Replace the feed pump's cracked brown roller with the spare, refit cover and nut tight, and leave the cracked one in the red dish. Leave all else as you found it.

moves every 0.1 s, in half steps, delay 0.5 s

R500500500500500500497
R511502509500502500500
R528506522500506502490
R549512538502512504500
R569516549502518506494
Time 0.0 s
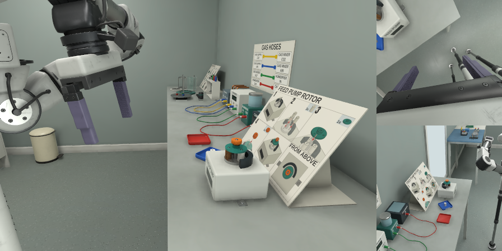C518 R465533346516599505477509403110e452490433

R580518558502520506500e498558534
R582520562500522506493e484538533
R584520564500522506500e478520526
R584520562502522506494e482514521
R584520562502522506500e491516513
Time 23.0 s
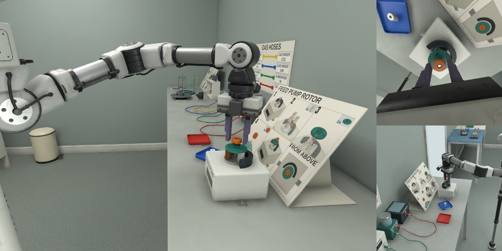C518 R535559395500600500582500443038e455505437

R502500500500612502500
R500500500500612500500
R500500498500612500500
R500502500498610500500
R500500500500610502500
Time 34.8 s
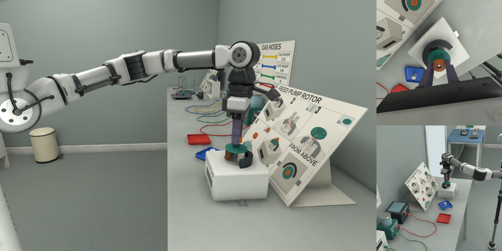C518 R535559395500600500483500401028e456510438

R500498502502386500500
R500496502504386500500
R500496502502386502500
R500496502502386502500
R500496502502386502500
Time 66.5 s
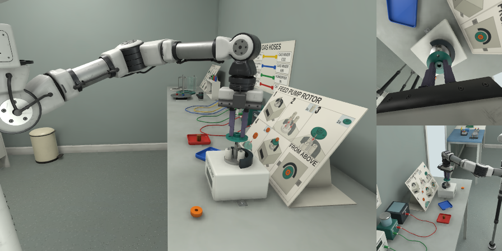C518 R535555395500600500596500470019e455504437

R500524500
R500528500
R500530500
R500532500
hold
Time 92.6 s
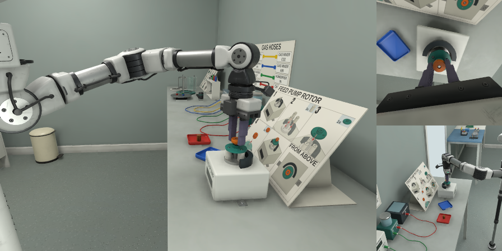C518 R536560395500600500529500404029e456510439

R500500500498612502500
R500500500498610502500
R500500500498610502500
R500500500498612502500
R500500500500612502500
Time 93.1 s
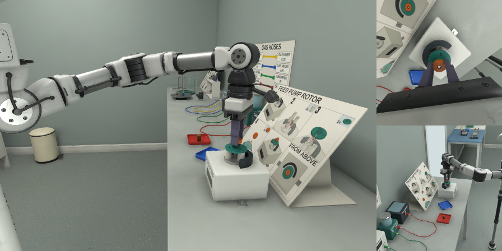C518 R535560395500600500434501425029e457513439

R502500500500612502500
R502500500500612502500e504514498
R502500500500612502500
R502500500500612502500
R502500500500612502500
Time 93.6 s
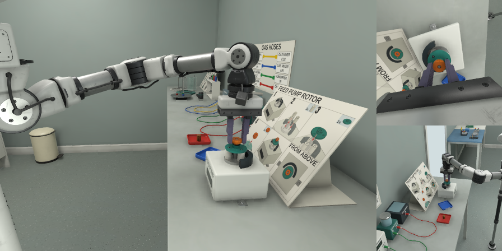C518 R535560395501600500400501506029e457516439

R502500500500612502500
R502500500500612500500
R502500500500604500500
R502500500500566500500
R502500500500526500500
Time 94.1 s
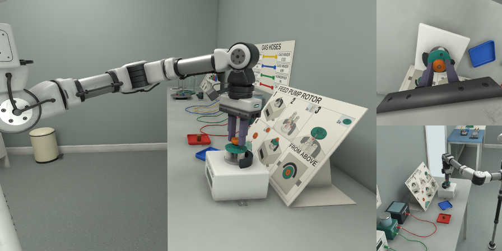C518 R535560395500600500462501593029e458519439

hold
hold
R502500500500498500510
R502500500500498500509
hold
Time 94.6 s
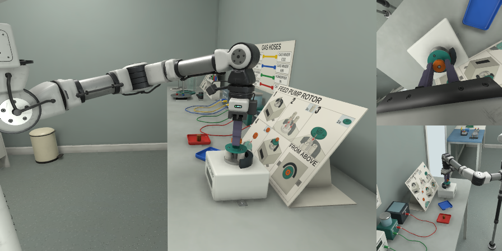C518 R535560395500600500531500595029e458520439

hold
R500500498500492500500
R500500498500456500500e500502500
R500500500502414500500
R500500500502392500500e494472500
R500500500500388500500
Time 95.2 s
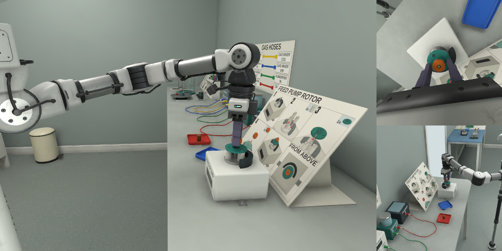C518 R536560395500600500531500595038e458520439

R498500500500388500500
R498500500500388500500
R500500500500390498500
R500500500500390498500
R500500500500388500500e496478498
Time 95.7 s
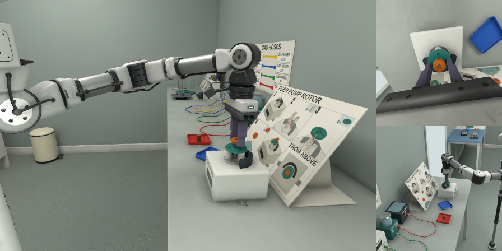C518 R536560395500600501470500595038e458518439

R500500500500388500500
R500500500502388500500
R500500502500388500500
R500498500500388500500
R500500500500388500500e498496500
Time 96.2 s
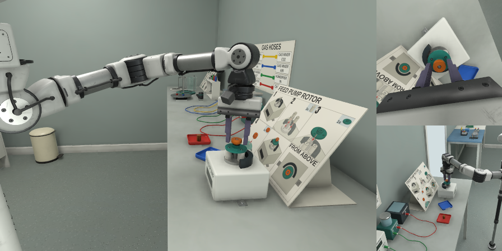C518 R536560395500600500401500515038e457512439

R500500500502390500500
R500500500502390500500
R500500500500388498500
R500500500500388498500
R500500502500388500500
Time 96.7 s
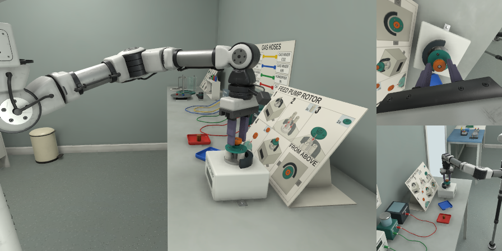C518 R536560395500600500428500430038e456508438

R500498500500388500500
R500500500502388500500
R500500500502390500500e498486494
R500500500500390500500e500496498
R500500500500388500500e502512504
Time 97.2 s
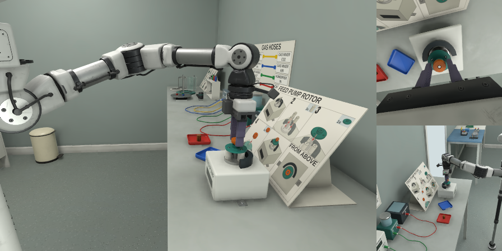C518 R536560395500600500531500405038e455504437

R500500500502388500500
R500500500502388500500e498494498
R500500500502388500500
R498500500500396500500
R500500500500434498500
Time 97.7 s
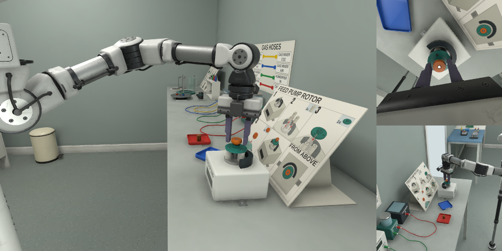C518 R536560395500600500597500476038e455502436

hold
R500500500500496500500
R500500500500500500462
hold
hold
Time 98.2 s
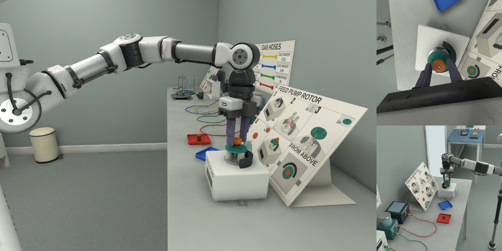C518 R536560395500600500580500561038e454499435

hold
R500498500500508500500
R500498500500546500500
R500500500500586500500
R500500500500606502500
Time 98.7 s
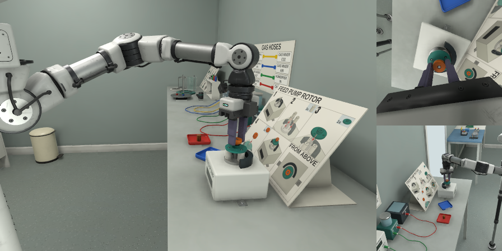C518 R536560395500600500578500562029e454498435

R500500500500610502500
R500500500500612502500
R500498500500612502500
R500498500500612502500
R500498500500612502500
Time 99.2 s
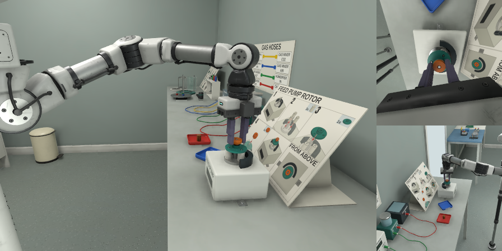C518 R536560395501600500599499515029e455501436

R500498500500612502500
R500498500500612502500
R500498500500612502500
R500498500500612502500
R500498500500610502500
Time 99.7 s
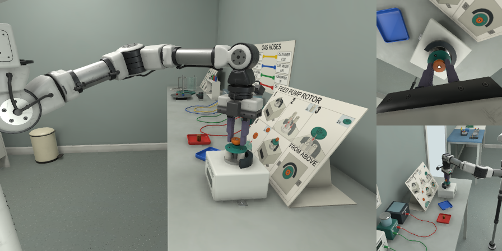C518 R536560395501600500565500424029e455507438

R500498500500610502500
R500498500500612502500
R500498500500612502500
R500498500500612502500e508520499
R500498500500612502500
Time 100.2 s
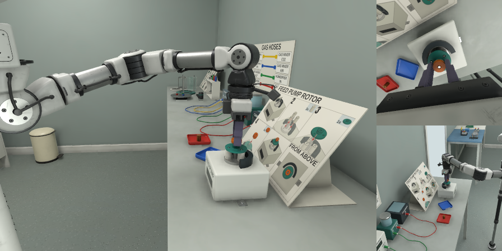C518 R536560395501600500479500402029e456510439

R500498500498612502500
R500500500498612502500
R502500500500612502500
R502500500500612502500
R502500500500612502500
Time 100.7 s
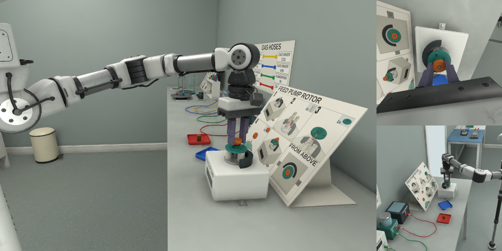C518 R535560395501600501403501476029e457516439

R502500500500612502500
R502500500500612502500
R502500500500612502500
R502500500500612500500
R502500500500604500500
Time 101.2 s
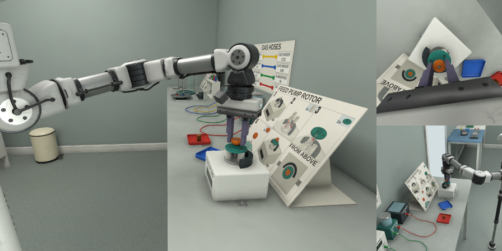C518 R535560395501600500429501570029e457518440

R502500500500566500500
R502500500500526500500
hold
hold
R502498500500498500510
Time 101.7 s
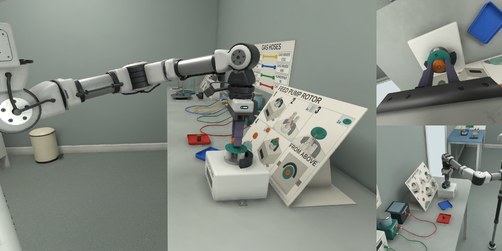C518 R535560395500600500521500598029e458520439

R502498500500498500509
hold
hold
R500502498500494500500
R500502498500458500500e500504500
R500500500500418500500
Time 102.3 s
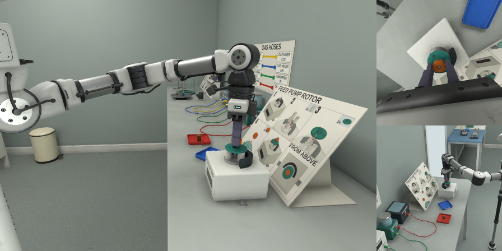C518 R535560395500600500532500595034e458520439

R500500500500398500500
R500500500502396500500
R498500500502396500500
R500500500500396500500
R500500500500396498500
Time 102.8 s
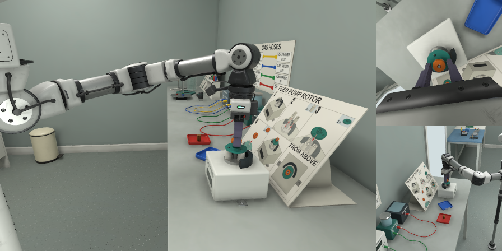C518 R536560395500600500502500600038e458520439

R500500500500396498500
R500500500500394500500e502496498
R500500500500394500500
R500500500500396500500
R500500500500396500500
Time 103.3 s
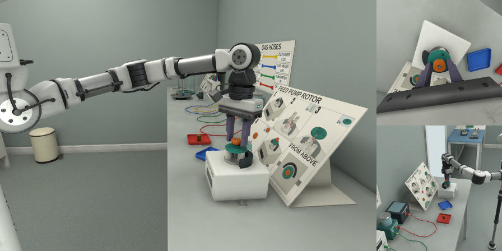C518 R536560395500600500420500560038e458517439

R500500500500396500500
R500500500502396500500
R500498500502396500500
R500500500500394498500
R500500500500394498500
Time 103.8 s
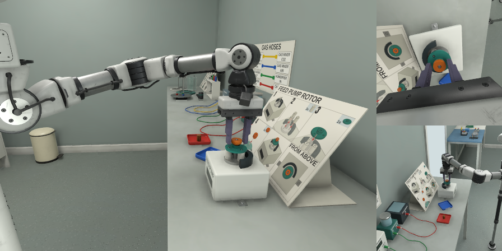C518 R536560395500600500402500478038e457516439

R498500500500396500500
R500500500500396500500
R500500500502402500500
R500498500502438500500
R500500500500476500500
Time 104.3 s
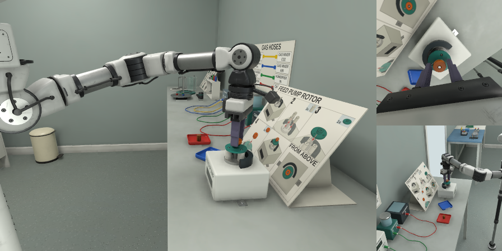C518 R536560395500600500471500404038e456511439

hold
R500500500500500500462
hold
hold
hold
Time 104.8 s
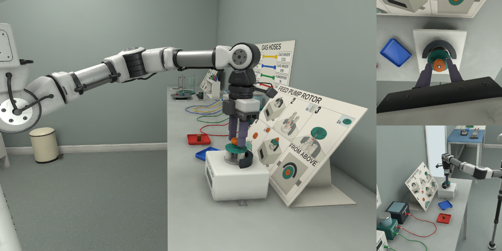C518 R536560395500600500535500406038e456508438

hold
hold
R500500500500508500500
R500500500500540500500
R500500500498574500500
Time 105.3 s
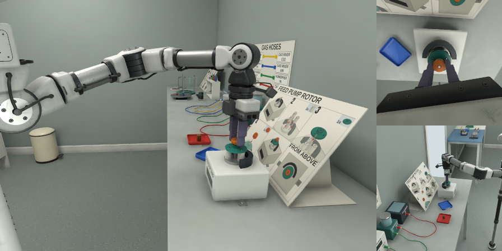C518 R536560395500600500536500407028e456508438

R500500500498592500500
R500500500498596500500e504522504
R500500500498598500500
R500500500498598502500
R500500500498596502500
R500500500498596502500
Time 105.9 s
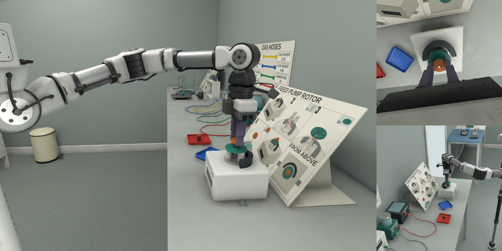C518 R536560395500600501500501400028e456510438

R500500500498596502500
R500500500498596502500
R500500500498598502500
R500500500500596502500
R500500500500582502500
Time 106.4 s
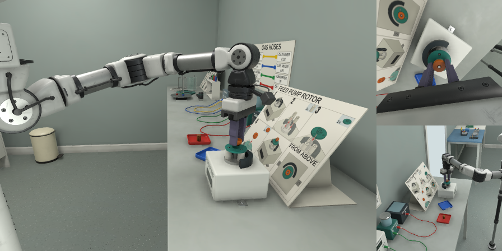C518 R536560395501600501429501430028e457514439

R502500500500568502500
R502500500500562502500
R502500500500562502500
R502500500502564502500
R502502500502564500500
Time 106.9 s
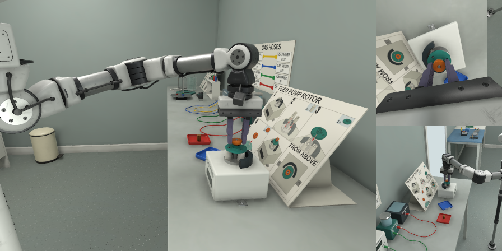C518 R535560395501600500401501511028e457516440

R500502498500564500500
R500502498500564500500
R500502500500562500500e502512500
R500502498500560500500
R500502498500542502500
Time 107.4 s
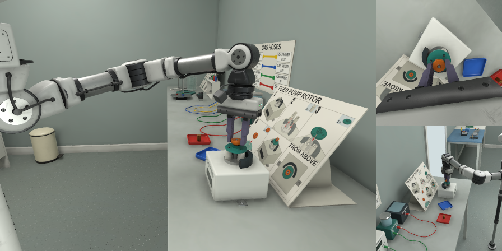C518 R536560395500600500422500562029e458518439

hold
R500500500500506500500
hold
R500500500500504500517
hold
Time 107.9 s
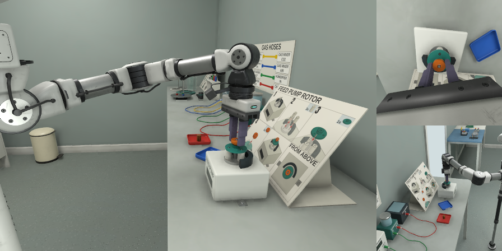C518 R536560395500600500464500593029e458519439

hold
hold
hold
hold
R500498500
R500486500
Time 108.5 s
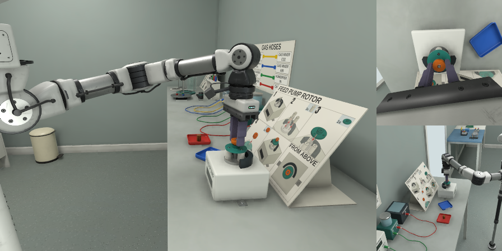C518 R536560395500600500472500596033e458519439

R498468500500498500523e496472498
R492444499500494496500
R484430499501486492537
R472436496501480486500
R464452495501474484540
R460466495499472482533
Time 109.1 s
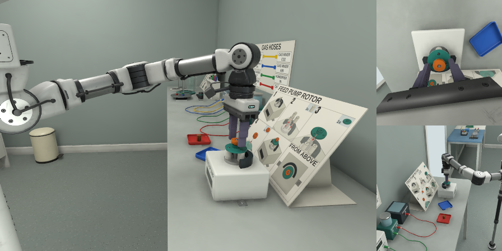C518 R536559395500600500473500596046e458519439

R460476495497472482527
R462478495497472482500
R462480495497474484507
R462480495495474484500
R466482496495476484503
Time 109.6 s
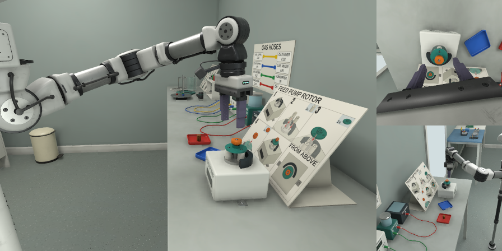C518 R530544394509600502460502591073e452509442

R474484496497482488500
R482490497497488492500
R490496499
R496500500500498500500
R500500500
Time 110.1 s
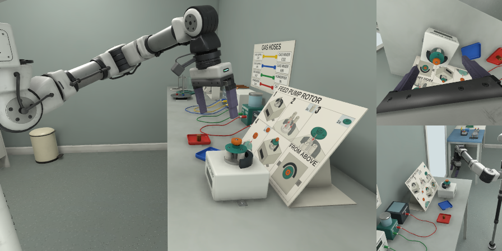C518 R520539393524597503439513578107e440506450

hold
hold
hold
hold
hold
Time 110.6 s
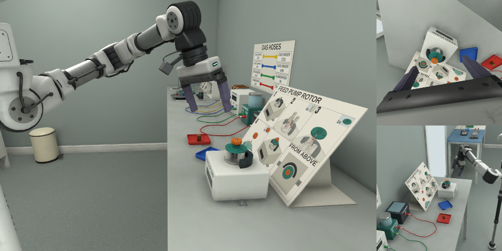C518 R515536392531595504433518572110e436505452

hold
hold
hold
hold
hold
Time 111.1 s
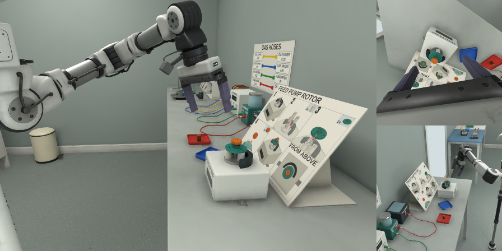C518 R516536392530595504433518572110e436505452

hold
hold
hold
hold
hold
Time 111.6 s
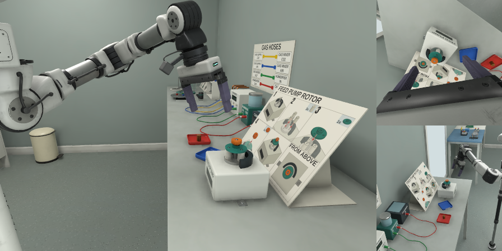C518 R516536392530595504433518572110e436505452

done
